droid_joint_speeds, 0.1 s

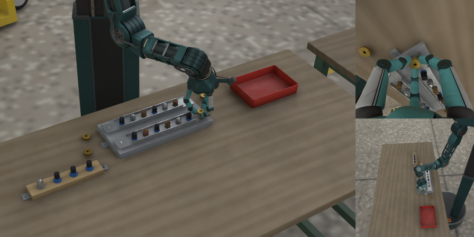R joints -46 12 87 41 -102 88, 277 306 44, 0 0 -100, 82 -57 0, 19, tips 0 -17 152, 16 9 152, -15 9 152. Torso joints 813. Base. Camera 1784 60 1229, -77 9 -63, 8 100 4

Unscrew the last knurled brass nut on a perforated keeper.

[0.03, -0.21, 0.27, 0.01, 0.60, 0.89, 0.87, 0.000, 0.000, 0.000, 0.011, 0.011, -0.009, -0.023, 0.002, 0.001, 0.000, 0.000, 0.000, 0.00]
